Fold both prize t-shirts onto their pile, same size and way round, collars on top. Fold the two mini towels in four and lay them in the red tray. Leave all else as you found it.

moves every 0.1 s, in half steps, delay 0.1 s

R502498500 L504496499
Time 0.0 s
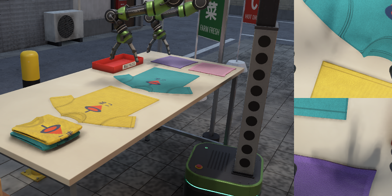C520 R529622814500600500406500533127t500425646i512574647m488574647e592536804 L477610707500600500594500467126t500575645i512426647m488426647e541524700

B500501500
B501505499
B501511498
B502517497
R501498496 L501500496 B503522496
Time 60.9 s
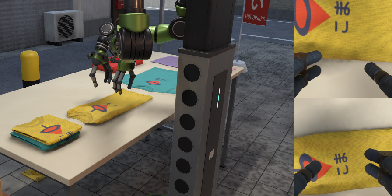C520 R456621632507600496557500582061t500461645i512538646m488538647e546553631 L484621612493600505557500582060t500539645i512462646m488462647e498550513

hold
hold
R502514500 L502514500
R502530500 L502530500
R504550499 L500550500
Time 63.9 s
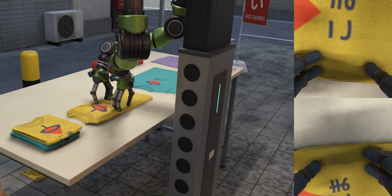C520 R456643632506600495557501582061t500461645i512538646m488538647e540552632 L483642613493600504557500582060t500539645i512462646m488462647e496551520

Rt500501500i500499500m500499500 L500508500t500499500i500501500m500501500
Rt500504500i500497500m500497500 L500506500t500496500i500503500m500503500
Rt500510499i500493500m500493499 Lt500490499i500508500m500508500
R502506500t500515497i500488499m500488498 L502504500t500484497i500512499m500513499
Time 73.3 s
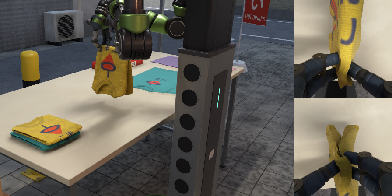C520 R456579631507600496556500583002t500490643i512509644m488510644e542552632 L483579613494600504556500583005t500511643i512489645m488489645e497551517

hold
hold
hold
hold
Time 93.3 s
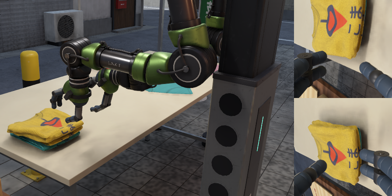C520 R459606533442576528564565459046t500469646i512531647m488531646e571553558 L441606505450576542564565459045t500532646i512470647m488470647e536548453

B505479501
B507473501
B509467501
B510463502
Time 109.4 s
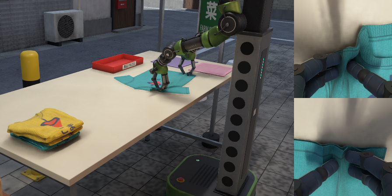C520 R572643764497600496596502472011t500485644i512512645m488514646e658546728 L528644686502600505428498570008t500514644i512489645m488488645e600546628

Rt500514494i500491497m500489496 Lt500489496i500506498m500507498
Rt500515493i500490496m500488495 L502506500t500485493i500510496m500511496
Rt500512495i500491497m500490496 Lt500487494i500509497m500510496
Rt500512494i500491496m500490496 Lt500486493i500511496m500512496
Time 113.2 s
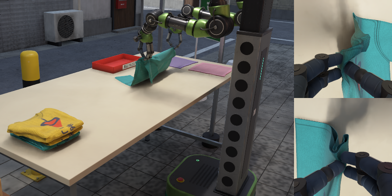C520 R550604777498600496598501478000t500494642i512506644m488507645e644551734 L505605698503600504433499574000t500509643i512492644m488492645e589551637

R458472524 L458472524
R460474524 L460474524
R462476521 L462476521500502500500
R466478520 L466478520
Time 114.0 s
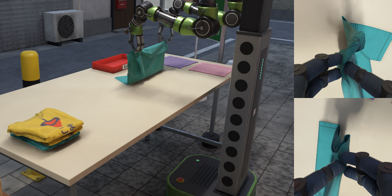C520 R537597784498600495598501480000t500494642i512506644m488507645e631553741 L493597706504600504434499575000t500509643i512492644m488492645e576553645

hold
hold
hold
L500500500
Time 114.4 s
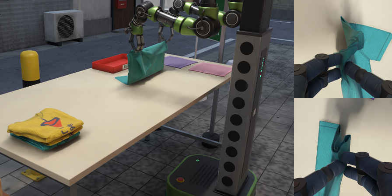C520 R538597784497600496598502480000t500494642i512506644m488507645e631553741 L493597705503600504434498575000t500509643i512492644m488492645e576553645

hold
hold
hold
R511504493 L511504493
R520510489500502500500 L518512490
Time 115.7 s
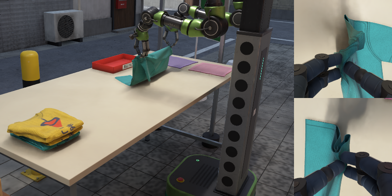C520 R547604779498600496598501479000t500494642i512506644m488507645e641551736 L502605700503600504434498575000t500509643i512492644m488492645e586551639

R534534480500502500500 L532532480
R534532480 L534534480500498500500
R537534481 L534534480
R535534482500502500500 L536536479500498500500
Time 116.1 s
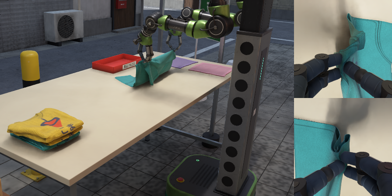C520 R552610776498600496597501478000t500494642i512506644m488507645e647550733 L507610697503600504433499574000t500509643i512492644m488492645e591550635

R536536479 L536536479
R536536479 L536536479500498500500
R536538479500502500500 L534536480
R536538479 L536536479500498500500
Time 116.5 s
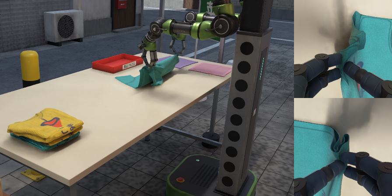C520 R557616773498600495597501477000t500494642i512506644m488507645e651549731 L513616694503600504432499574000t500509643i512492644m488492645e595549633

R536538479500502500500 L536536479500498500500
R536536479500502500500 L536538479
R534536480 L534536480500498500500
R534534480500502500500 L534536480
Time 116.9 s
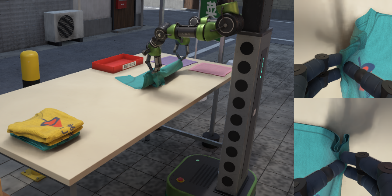C520 R564623769498600496597501476000t500494642i512506644m488507645e657546728 L519623690503600504432499573000t500509643i512492644m488492645e600546629

R536534479 L534534480
R536534479 L536534479500498500500
R535534482500502500500 L535532482
R533532482 L535532482
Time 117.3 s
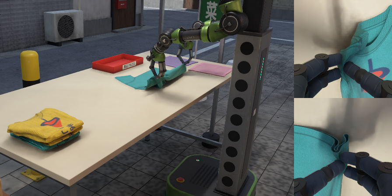C520 R570629765498600495597501475000t500494642i512506644m488507645e661545726 L525629687503600504431499572000t500509643i512492644m488492645e603544626

R533530482 L533532482
R533530482 L531530482
R531528482 L530528481
R531528482500502500500 L531526482500498500500
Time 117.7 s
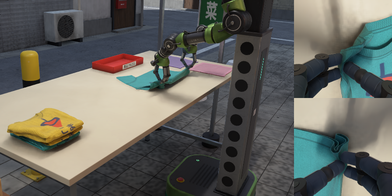C520 R575633763498600495597501474000t500494642i512506644m488507645e663543725 L530634684503600504431499572000t500509643i512492644m488492645e605543625

R529526483 L529526483
R527526483 L529526485
R525524486 L525524484
R523522486 L523522486
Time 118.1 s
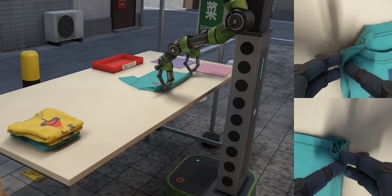C520 R579638760498600496596501474000t500494642i512506644m488507645e666542724 L535638681503600504430499571000t500509643i512492644m488492645e607542622

R517514492 L516514490
hold
R502502500
hold
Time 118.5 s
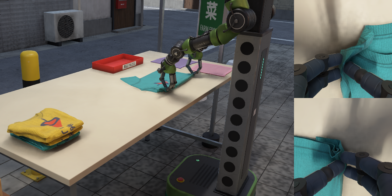C520 R583641758498600496596501474000t500494642i512506644m488507645e667541724 L538641680503600504430499571000t500509643i512492644m488492644e608541621

R500500500
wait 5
R500500500t500513493i500490496m500489495 Lt500485493i500511496m500511496
R501500498t500506497i500496499m500495498 L502500500t500493497i500505498m500504498
Rt500492502i500509502m500507501 Lt500506501i500493501m500493501
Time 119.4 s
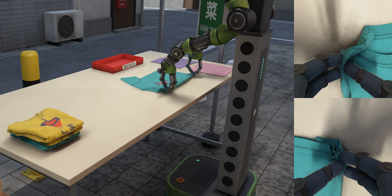C520 R583641758498600496596501474000t500494642i512506644m488507645e667541724 L538641680503600504430499571000t500509643i512492644m488492645e608541621

R503500497t500490503i500510502m500508502 L503500497t500509502i500491502m500491502
R505498497t500481503i500519502m500517502 L505500497t500517503i500484503m500484502
R507498496t500492502i500507501m500507501 L507498496t500508502i500493502m500493501
R507496496t500489500i500510500m500511500 L507496496t500510500i500490500m500490500
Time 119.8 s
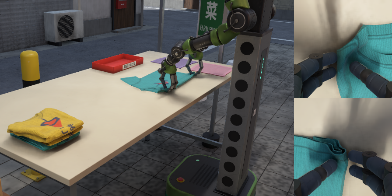C520 R584641758498600496596501473024t500479646i512520646m488520647e668541724 L539641679503600504430499571025t500522646i512480647m488480647e608540620

R505492497t500497500i500503500m500504500 L505492497t500503500i500496500m500497500
R503482497t500492500i500508500m500508500 L501482498t500507500i500493500m500493500
R502472500t500496500i500504500m500504500 L500472500t500504500i500496500m500496500
R497456503t500494500i500507500m500506500 L495456503t500506500i500494500m500494500
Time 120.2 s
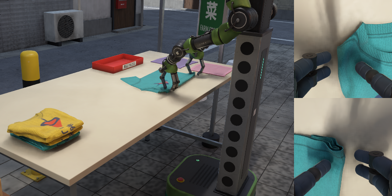C520 R584639757498600496596501474036t500473646i512525646m488525647e669540724 L539639679503600504430499571035t500527645i512474647m488475647e609540619

R491446506i500504500 L491446506
R491456504 L493456504
R495476503
L498492500
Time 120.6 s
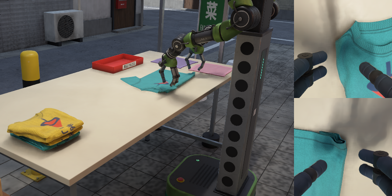C520 R583631758498600496596501474044t500469646i512530646m488530647e672538722 L539631679503600504430499571044t500532645i512470647m488470647e611538618

hold
hold
hold
R486486510 L486488510
R472474519500498500500 L470474519
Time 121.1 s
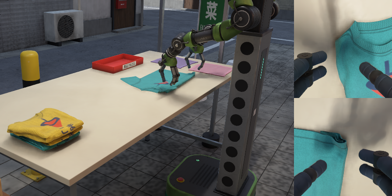C520 R583631758498600495596501474045t500469646i512530646m488530647e671539722 L538631679503600504430499571045t500532645i512470647m488470647e611538618

R455462529 L454462529500502500500
R446460533500496500500 L445460536
R435470538 L435470540
R428484542500500500500 L426482542
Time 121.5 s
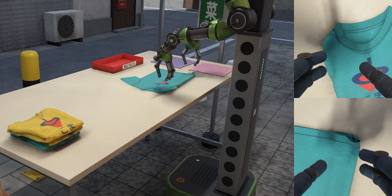C520 R575624763498600496597501475045t500469646i512530646m488530647e665542723 L530625685503600504431499572045t500532645i512470647m488470647e607542623

R422494543 L420492545500498500500
R420498544 L420498545
R421498541500502500500 L422498545
R427498540 L426498542
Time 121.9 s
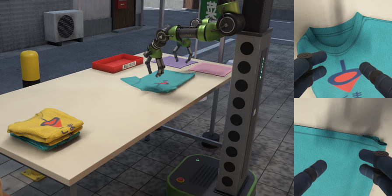C520 R563624770498600495597501475045t500469646i512530646m488530647e657547728 L518624692503600504430499571045t500532645i512470647m488470647e599546629

R434496536 L433496536
R444496532 L442498532500498500500
R462496521 L462498521
R480498511
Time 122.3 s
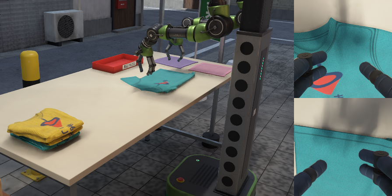C520 R552623776498600496597501474045t500469646i512530646m488530647e646550734 L506624698503600504430499571045t500532645i512470647m488470647e589550636

hold
hold
hold
hold
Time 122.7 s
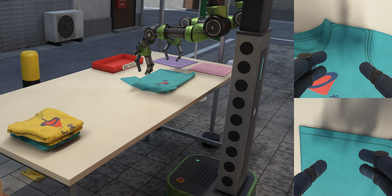C520 R550623777498600496597501474045t500469645i512530646m488530647e643551735 L505623699503600504429499571045t500532645i512470647m488470647e587551638

R498514500500502500500 L500514500
R496530501500504500500 L498528499500498500500
R492546502 L498546499500496500500
R490556502500504500500 L497556497500494502500
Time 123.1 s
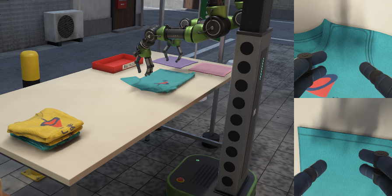C520 R550626777498600495596501473045t500469646i512530646m488530647e643551735 L505626699503600504429499570045t500532645i512470647m488470647e586551638

R488562501500504502500 L497562497500492502500
R488564501500504502500 L497562497
R488556501500504502500 L498556499500494500500
R490548502500504500500 L498548499
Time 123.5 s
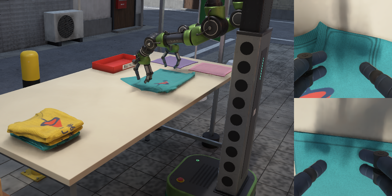C520 R547637777497600496596501471045t500469646i512530646m488530647e639552738 L504637698502600504426499568045t500532645i512470647m488470647e584552640

R494530501 L498530499500496500500
R498514500 L500514500
hold
L504500499
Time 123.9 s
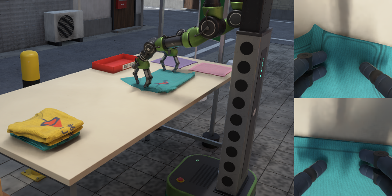C520 R546642778497600495595501469045t500469645i512530646m488530647e635553739 L503642698502600504425499566045t500532645i512470647m488470647e582552641

hold
hold
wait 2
R502502500 L502500500
R502504500 L502504500
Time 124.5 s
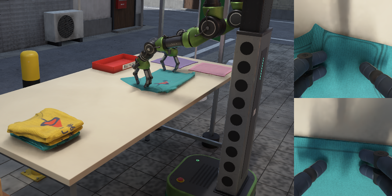C520 R546642778497600496595501469045t500469645i512530646m488530647e636553739 L504642698502600504425499566045t500532645i512470647m488470647e582552641

R501506498 L502506500
R501504498 L502506500
R501504498 L502506500
R502504500 L502506500
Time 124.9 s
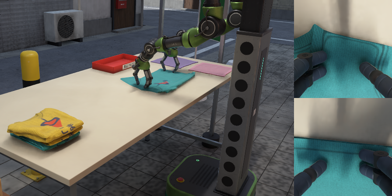C520 R546643777497600496595501469045t500469645i512530646m488530647e635553739 L504643698502600504425499566045t500532645i512470647m488470647e582552641

L502506500
R500504500 Lt500497500i500503500m500502500
Rt500506499i500496500m500496500 Lt500493498i500505499m500505499
Rt500513497i500492499m500491498 Lt500487497i500510499m500510498
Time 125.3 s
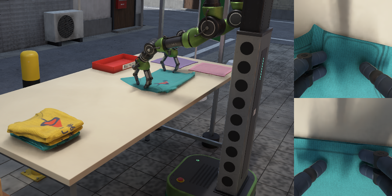C520 R546643777497600496595501469045t500469645i512530646m488530646e635553740 L504643698502600504425499566044t500531645i512470646m488470647e581552641

Rt500517495i500488498m500487497 Lt500483495i500513498m500513497
Rt500516495i500487497m500486497 Lt500485496i500512498m500513497
Rt500509497i500490498 Lt500491498
R502502500t500502501i500496500m500496500 L500502500t500499501i500504500m500504500
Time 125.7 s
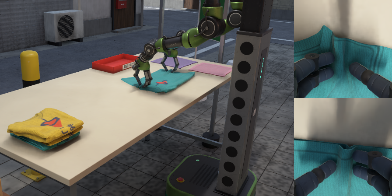C520 R546643777498600496595501469018t500485641i512519644m488518644e635553740 L504644698502600504425499566016t500515641i512482644m488482644e581552641

R501502498t500497503i500500502m500500502 L501502498t500503503i500500502m500500502
R501502498t500496503i500502502m500502502 L501502498t500504503
Ri500502502 L502504500t500504502i500498502m500498502
R502504500t500497502m500502501
